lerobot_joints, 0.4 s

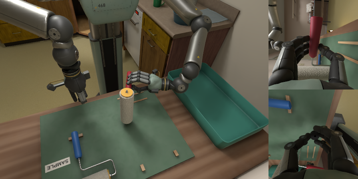R joints 111 48 -119 116 -73 8 -37, 466 -256 133, -3 0 -100, -98 -20 3, 20, tips 0 -15 144, 23 9 144, 0 23 148, -23 8 144. L joints 59 35 -85 79 -43 62 26, 443 -21 126, -45 -89 -5, 3 4 -100, 21, tips 0 22 144, 23 -17 146, 0 -17 146, -23 -17 146. Torso joints 784. Base. Camera 949 -224 677, -62 27 -74, 37 93 3
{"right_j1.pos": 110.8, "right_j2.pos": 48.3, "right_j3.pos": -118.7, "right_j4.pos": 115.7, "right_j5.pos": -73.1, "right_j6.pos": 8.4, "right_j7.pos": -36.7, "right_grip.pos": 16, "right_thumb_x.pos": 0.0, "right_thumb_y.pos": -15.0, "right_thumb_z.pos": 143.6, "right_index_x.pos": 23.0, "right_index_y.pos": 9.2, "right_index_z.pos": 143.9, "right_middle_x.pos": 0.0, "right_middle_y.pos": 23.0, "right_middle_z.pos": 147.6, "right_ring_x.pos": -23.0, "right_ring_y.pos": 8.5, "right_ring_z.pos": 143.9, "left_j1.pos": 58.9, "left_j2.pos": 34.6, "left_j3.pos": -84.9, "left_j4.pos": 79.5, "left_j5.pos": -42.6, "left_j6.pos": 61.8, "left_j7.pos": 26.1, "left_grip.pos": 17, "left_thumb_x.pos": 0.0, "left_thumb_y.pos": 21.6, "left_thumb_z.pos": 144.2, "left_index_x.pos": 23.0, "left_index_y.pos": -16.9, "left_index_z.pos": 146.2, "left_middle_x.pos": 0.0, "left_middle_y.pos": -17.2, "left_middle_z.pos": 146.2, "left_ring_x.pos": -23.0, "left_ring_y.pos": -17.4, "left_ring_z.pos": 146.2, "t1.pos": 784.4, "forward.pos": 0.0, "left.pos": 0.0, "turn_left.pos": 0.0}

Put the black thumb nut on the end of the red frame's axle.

{"right_j1.pos": 125.9, "right_j2.pos": 41.8, "right_j3.pos": -122.7, "right_j4.pos": 115.4, "right_j5.pos": -73.8, "right_j6.pos": 21.1, "right_j7.pos": -66.9, "right_grip.pos": 4, "right_thumb_x.pos": 0.0, "right_thumb_y.pos": -6.0, "right_thumb_z.pos": 140.6, "right_index_x.pos": 23.0, "right_index_y.pos": 9.6, "right_index_z.pos": 144.5, "right_middle_x.pos": 0.0, "right_middle_y.pos": 5.0, "right_middle_z.pos": 141.6, "right_ring_x.pos": -23.0, "right_ring_y.pos": 8.2, "right_ring_z.pos": 143.7, "left_j1.pos": 58.9, "left_j2.pos": 34.5, "left_j3.pos": -84.9, "left_j4.pos": 79.4, "left_j5.pos": -42.7, "left_j6.pos": 61.8, "left_j7.pos": 26.1, "left_grip.pos": 5, "left_thumb_x.pos": 0.0, "left_thumb_y.pos": -9.4, "left_thumb_z.pos": 129.2, "left_index_x.pos": 23.0, "left_index_y.pos": 1.1, "left_index_z.pos": 138.3, "left_middle_x.pos": 0.0, "left_middle_y.pos": 1.1, "left_middle_z.pos": 138.8, "left_ring_x.pos": -23.0, "left_ring_y.pos": 0.7, "left_ring_z.pos": 139.2, "t1.pos": 784.6, "forward.pos": 0.0, "left.pos": -0.1, "turn_left.pos": 0.0}
